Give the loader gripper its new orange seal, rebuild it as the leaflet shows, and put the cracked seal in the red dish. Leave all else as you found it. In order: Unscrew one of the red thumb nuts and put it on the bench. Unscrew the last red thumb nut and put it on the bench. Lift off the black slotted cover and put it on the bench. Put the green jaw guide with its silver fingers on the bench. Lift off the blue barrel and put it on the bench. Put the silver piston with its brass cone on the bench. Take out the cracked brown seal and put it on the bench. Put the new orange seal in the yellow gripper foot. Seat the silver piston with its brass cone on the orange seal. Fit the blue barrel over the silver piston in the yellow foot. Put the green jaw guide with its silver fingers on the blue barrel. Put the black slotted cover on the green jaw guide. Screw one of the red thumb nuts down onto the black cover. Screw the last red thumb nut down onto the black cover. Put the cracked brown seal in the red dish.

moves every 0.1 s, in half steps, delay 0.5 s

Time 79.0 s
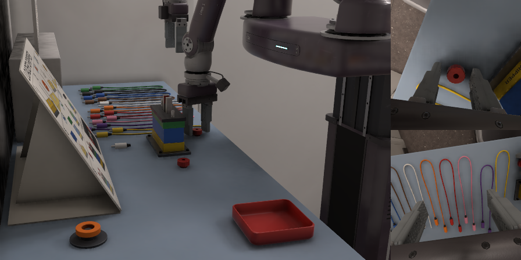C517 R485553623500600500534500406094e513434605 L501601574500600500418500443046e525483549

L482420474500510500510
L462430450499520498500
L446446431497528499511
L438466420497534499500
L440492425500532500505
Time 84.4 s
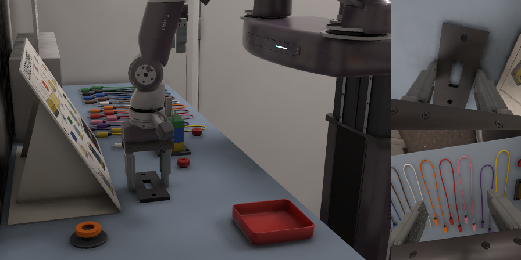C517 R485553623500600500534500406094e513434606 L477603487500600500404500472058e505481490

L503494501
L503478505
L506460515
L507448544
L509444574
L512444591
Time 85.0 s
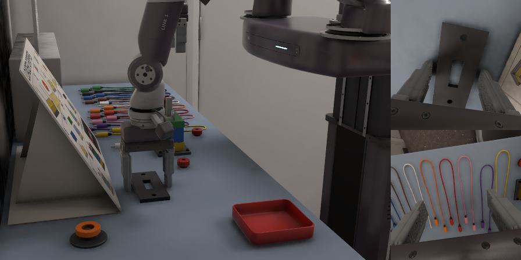C517 R485553623500600500534500406094e513434606 L477603487500600500404500472072e505481490

L513446595502500499497
L511446594502500499497
L510446592
L513448593
L513448595
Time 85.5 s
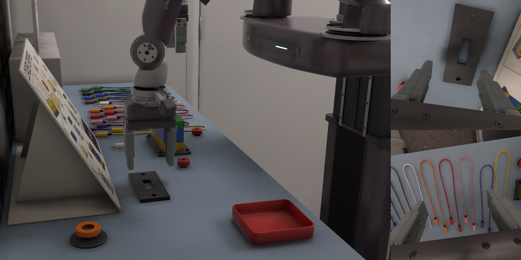C517 R485553623500600500534500406094e513434606 L478592496500600499404499472072e508471497

L513454597
L512466600
L509502595
L511538585
L508558559
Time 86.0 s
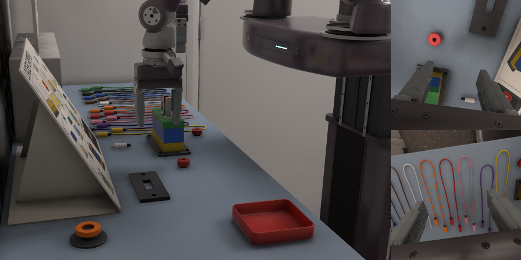C517 R485553623500600500534500406094e513434606 L480578522500600499404499472069e515460513

L505558531
L504544512
L504526503
L502512499
hold
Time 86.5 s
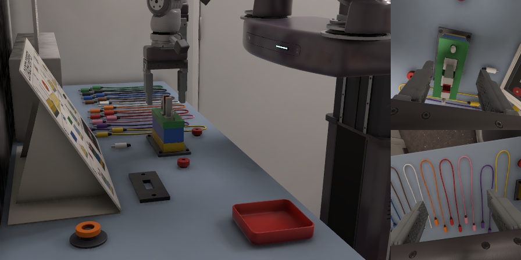C517 R485553623500600500534500406094e513434605 L482575547500600499404500472069e519461527

hold
L502498499501500502478
hold
hold
hold
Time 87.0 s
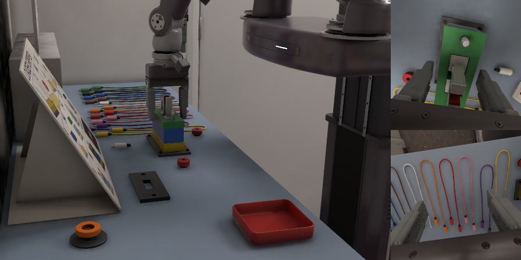C517 R485553623500600500534500406094e513434605 L483585551501600500404500472069e517470531

hold
L502498499500500500493
L502498499500500500504
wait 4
L503480496
L503462496
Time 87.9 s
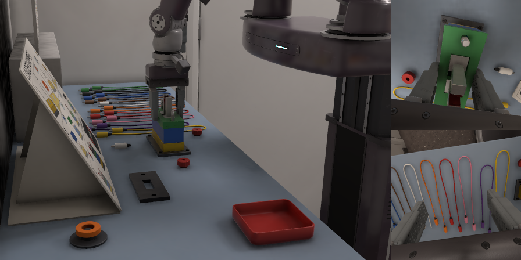C517 R485553623500600500534500406094e513434605 L483586551500600500404500472052e517470531

L502446499
L504442498
L510442493
L522452486
L544474472
L567502456
L575532449
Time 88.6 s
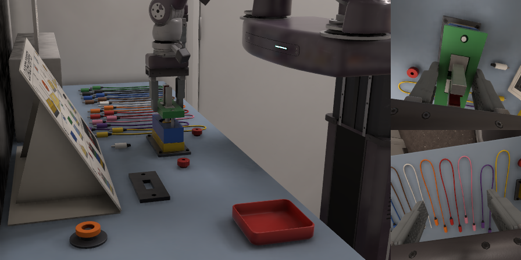C517 R485553623500600500534500406094e513434605 L483578551500600500404500472052e518465530

L572552453
L567566456
L562570459
L559574462
L552570466
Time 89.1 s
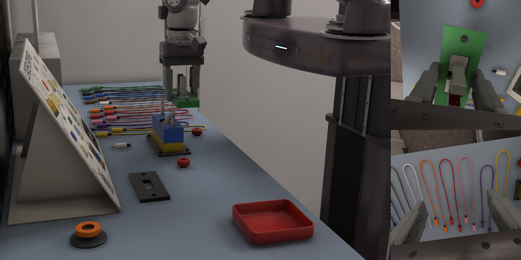C517 R485553623500600500534500406094e513434605 L493572544499600500404499472052e525455526

L537560476
Re502500499 L517546489e499548498
L505530497e504532498
Re500502500 L502516499e505520497
Le504508498
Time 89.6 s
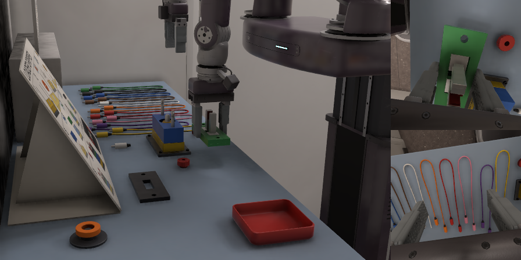C517 R485553623500600500534500406094e513434606 L510592533500600500404500472052e523464527

hold
hold
hold
Le488502506
Re502500499 L502504499500500500515e486502507
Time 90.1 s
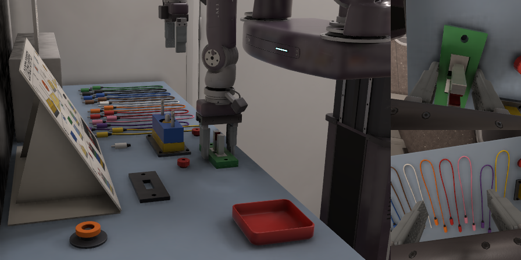C517 R485553623500600500534500406094e514435605 L513602531500600500404500472052e521475527

hold
hold
hold
L502494499
L502478499
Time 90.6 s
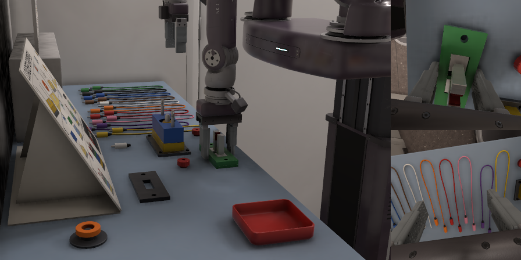C517 R485553623500600500534500406094e513435605 L513602531500600500404500472052e521475527

Re502500499 L502458499e505460497
Re504502498 L502438499e502440499
L502430499
L496446502
L493466504
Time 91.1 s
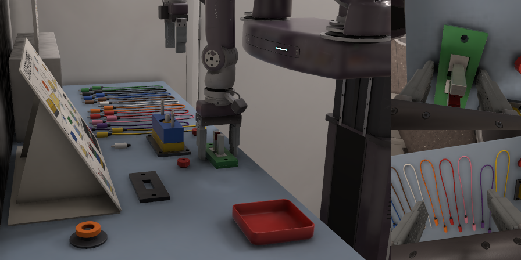C517 R485553623500600500534500406094e514435605 L513602531500600500404500472067e520475528

L491476505
L486476507
L489478508
L491480505
L490480507
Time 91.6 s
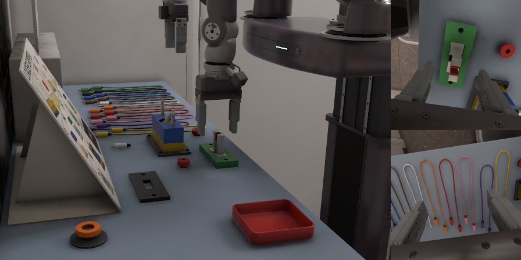C517 R485553623500600500534500406094e514435605 L512587532500600500404500472067e523461526

L469468523
L442458540500500500497
L426464548
L420478553
L423494552
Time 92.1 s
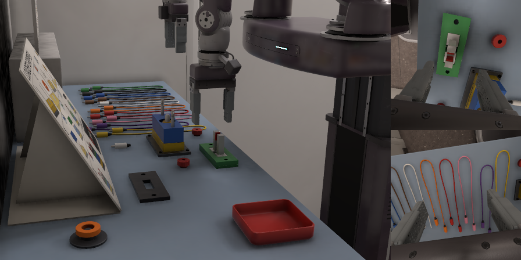C517 R485553623500600500534500406094e514435605 L509581534500600500404500472067e525456525

L431508545
L455538530
L480566513
L495572503
L500562500
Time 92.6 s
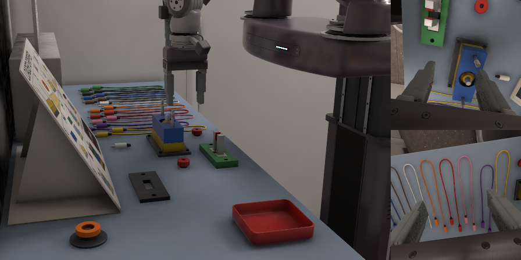C517 R485553623500600500534500406094e514435605 L491574546501600500404501472064e523455527

L504546498
L505528497
L504512498
hold
hold
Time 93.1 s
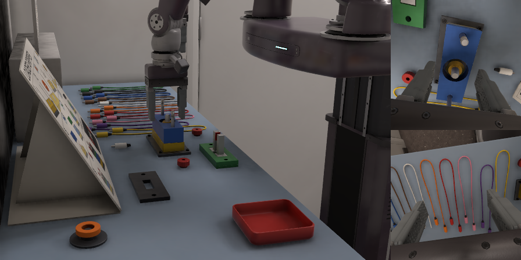C517 R485553623500600500534500406094e514435605 L483587551501600500404501472064e516469532

L502498499501500502479
hold
hold
L502498499
hold
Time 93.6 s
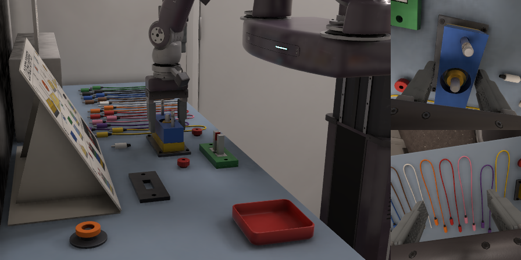C517 R485553623500600500534500406094e514435605 L483593551500600500404500472064e514475533

L502498499500500500494
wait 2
L502478499
L502460499
L502446499
L502440499
L502434499
